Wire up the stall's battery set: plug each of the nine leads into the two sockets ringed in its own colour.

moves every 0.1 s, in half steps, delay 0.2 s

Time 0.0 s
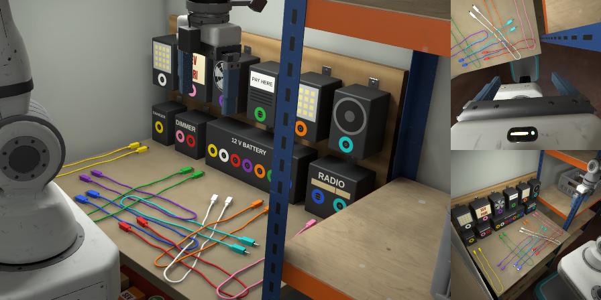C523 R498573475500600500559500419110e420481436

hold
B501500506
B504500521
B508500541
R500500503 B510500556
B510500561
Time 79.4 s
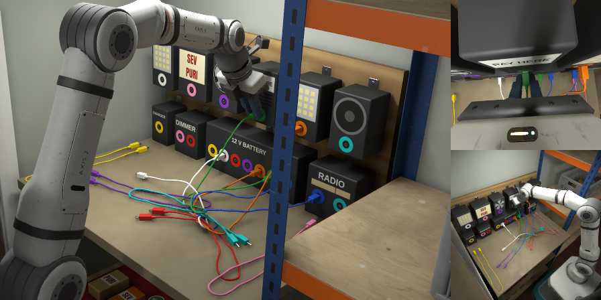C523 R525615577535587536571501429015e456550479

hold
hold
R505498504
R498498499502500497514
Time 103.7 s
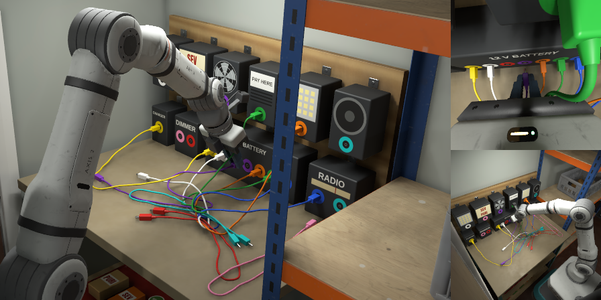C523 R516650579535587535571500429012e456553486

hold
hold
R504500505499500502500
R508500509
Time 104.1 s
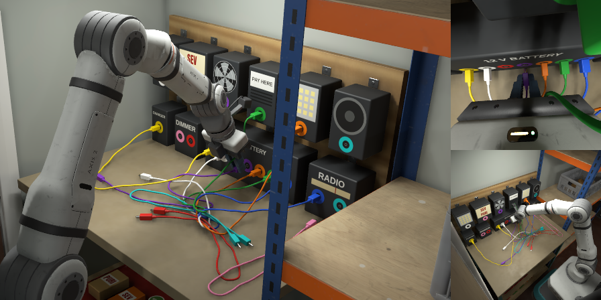C523 R517652580535587536571501429012e458554489

R512502511
R512502511
R512500511
R512498511
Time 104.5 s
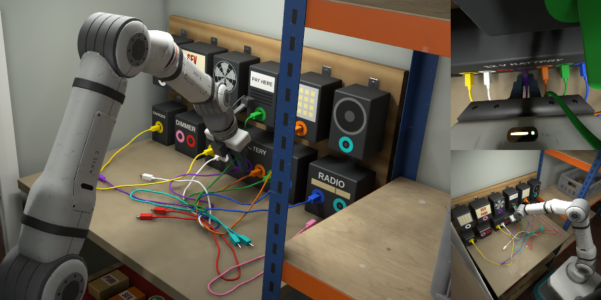C523 R519652582534587535571501429012e459555490

R515498514
R516498515
R515498514
hold
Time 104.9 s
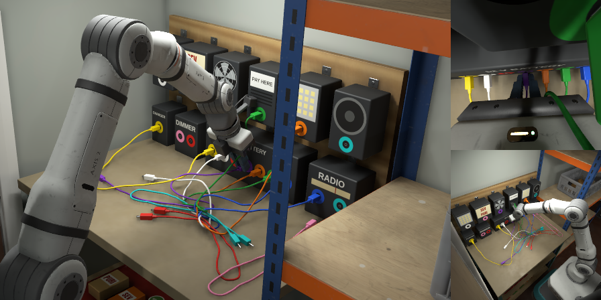C523 R520652583533588534571501429012e460557492

hold
R505498504
R498498499503500500514
R497498498
R497498498501500498500
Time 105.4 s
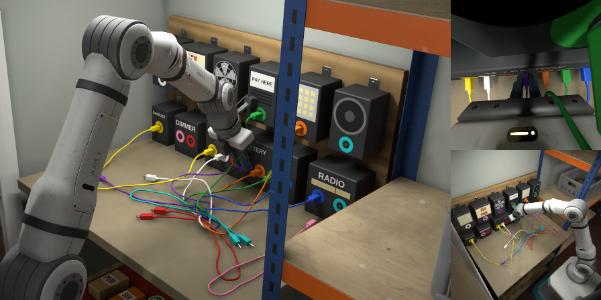C523 R520652584533588534571501429012e460557492

hold
R497496498
R490476487
R478454476
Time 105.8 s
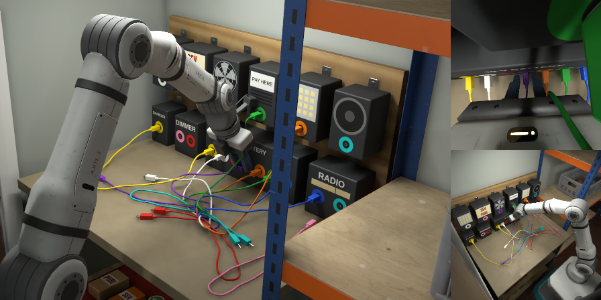C523 R520652583534587535571501429026e460556491

R469452469
R465462466
R467472465
R468472466
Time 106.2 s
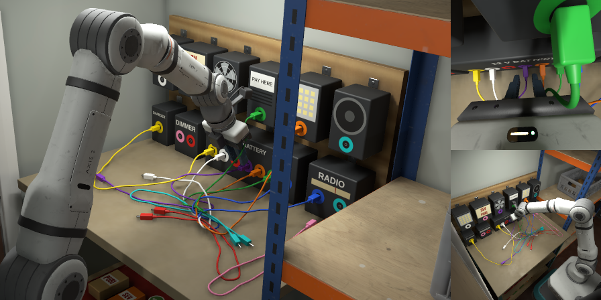C523 R516645579534587535571501429026e456552485

R469472469
R470470470
R470468470
R470468470
